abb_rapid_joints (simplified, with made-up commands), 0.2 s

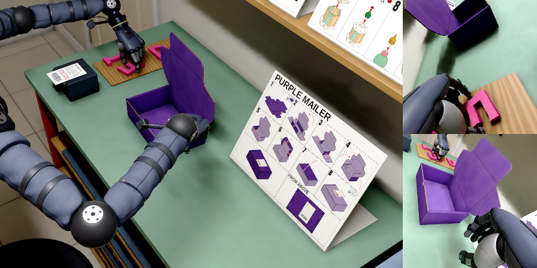R joints 60 64 -59 102 96 -53 -24, 552 -239 149, 10 14 -98, 59 79 17, 24, tips 15 28 125, 21 66 125, 4 66 125, -12 67 121, -28 69 109. L joints 56 48 -52 59 101 -75 -73, 599 353 26, 0 0 -100, -32 95 0, 40, tips 15 -9 125, 16 -86 126, 6 -44 74, -10 -40 66, -22 -39 59. Torso joints 682. Base. Camera 96 -1261 1182, 33 67 -67, 90 -44 -1
T_ROB_R: MoveAbsJ [60.4,63.8,-58.9,101.9,96.2,-52.6,-24.5], v10, fine, tool0;
T_ROB_R: g_MoveTo 23.6;
T_ROB_R: Set_thumb [14.5,27.5,124.7];
T_ROB_R: Set_index [21.3,66.4,125.5];
T_ROB_R: Set_middle [3.9,65.8,125.0];
T_ROB_R: Set_ring [-12.5,66.9,121.3];
T_ROB_R: Set_little [-27.8,69.0,109.4];
T_ROB_L: MoveAbsJ [55.8,48.0,-52.0,58.9,100.7,-74.6,-72.9], v10, fine, tool0;
T_ROB_L: g_MoveTo 40.4;
T_ROB_L: Set_thumb [15.0,-9.2,124.8];
T_ROB_L: Set_index [15.7,-85.6,125.6];
T_ROB_L: Set_middle [5.8,-43.7,74.2];
T_ROB_L: Set_ring [-10.2,-40.3,65.8];
T_ROB_L: Set_little [-21.6,-38.8,59.2];
Set_torso [681.9];
Set_base [0.0,0.0,0.0];

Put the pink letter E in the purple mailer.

T_ROB_R: Set_thumb [14.6,28.0,124.5];
T_ROB_R: Set_middle [3.9,65.7,124.4];
T_ROB_R: Set_ring [-12.5,67.0,121.3];
T_ROB_R: Set_little [-27.9,68.7,109.4];
T_ROB_L: MoveAbsJ [55.5,47.8,-51.9,58.5,100.6,-74.4,-73.3], v30, fine, tool0;
T_ROB_L: g_MoveTo 44.5;
T_ROB_L: Set_thumb [14.7,-6.2,124.7];
T_ROB_L: Set_index [15.5,-87.6,125.4];
T_ROB_L: Set_middle [5.8,-43.7,74.1];
T_ROB_L: Set_ring [-10.6,-40.3,66.2];
T_ROB_L: Set_little [-21.5,-38.8,59.1];
